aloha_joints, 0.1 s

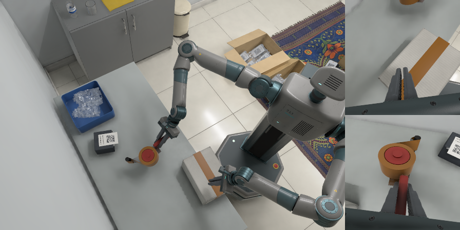R joints 38 92 -60 120 -133 48 68, 531 -572 126, 56 -13 -82, -32 -94 -7, 22. L joints 98 3 -106 97 -97 50 28, 566 -203 184, 16 -41 -90, -94 -35 -1, 6. Torso joints 796. Base. Camera 982 -238 1624, -39 -22 -89, -55 83 4
[1.707, 0.053, -1.854, 1.686, -1.691, 0.866, 0.490, 0.05, 0.671, 1.599, -1.053, 2.094, -2.317, 0.837, 1.184, 0.17, 0.796, 0.000, 0.000, 0.000]

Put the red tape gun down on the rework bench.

[1.707, 0.052, -1.854, 1.684, -1.689, 0.867, 0.488, 0.00, 0.560, 1.607, -0.953, 2.099, -2.336, 0.820, 1.206, 0.00, 0.796, 0.000, 0.000, 0.000]
